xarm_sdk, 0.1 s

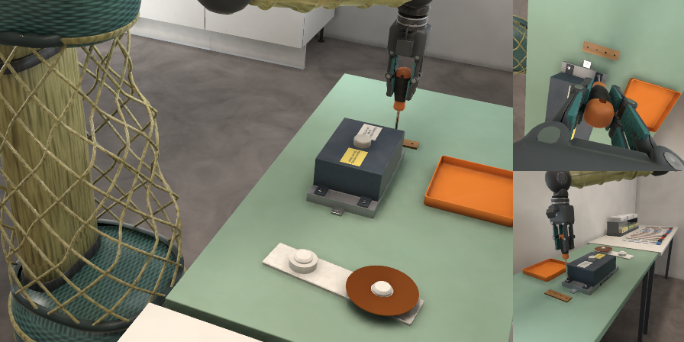R 831 94 1008, 1 1 -100, 100 0 1, 30. Camera 1088 -1362 1701, -32 78 -54, 92 40 3
arm.set_servo_cartesian([831.4, 93.6, 1007.7, 179.7, -0.3, 89.8])
arm.set_gripper_position(231)

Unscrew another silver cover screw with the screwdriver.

arm.set_servo_cartesian([832.2, 92.7, 1005.5, 180.1, -0.1, 107.3])
arm.set_gripper_position(161)
